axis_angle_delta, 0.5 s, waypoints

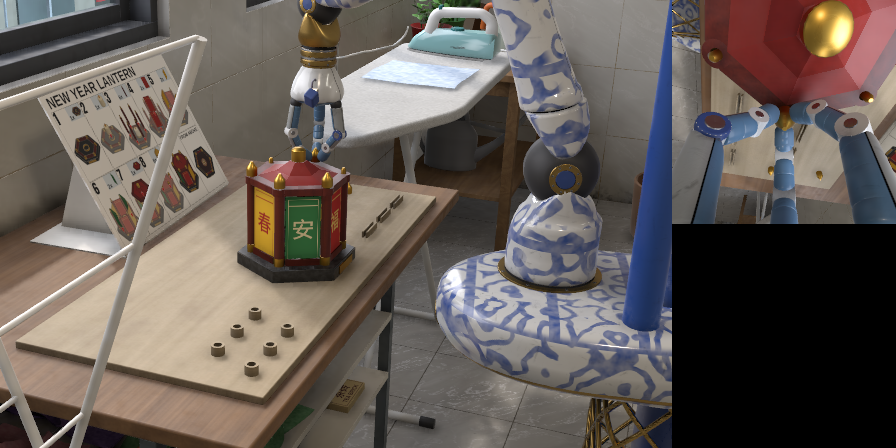R 455 -129 183, 0 1 -100, 90 -44 0, 11, tips 0 -13 145, 13 7 146, -11 7 146. Base. Camera 187 1442 671, 14 -92 -36, -99 -16 3

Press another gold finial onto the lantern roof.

position: 0.0 0.0 -0.2; rotation: 0.21 0.98 -0.03 0.1; gripper: 0.0; thumb: 0.0 0.5 -0.2; index: -0.6 -0.4 -0.3; middle: 0.6 -0.4 -0.3
base: 0.0 0.0 0.0
